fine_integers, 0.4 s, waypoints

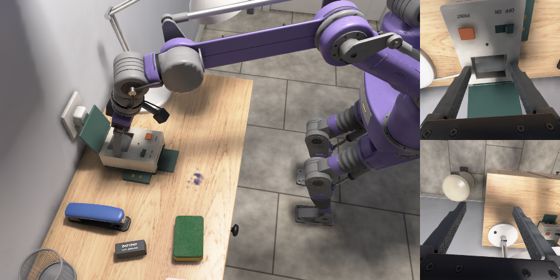R 408 65 292, 0 0 -100, 0 100 0, 80. L 681 390 77, 28 0 -96, 1 100 0, 66. Camera 373 865 805, 10 -57 -82, -98 -18 0
40845,6549,29159,2,31412,3,8000,68080,38987,7674,100,28592,26,6603

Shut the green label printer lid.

40846,6547,29155,1,31413,2,8000,68245,38969,8139,96,28371,22,6603
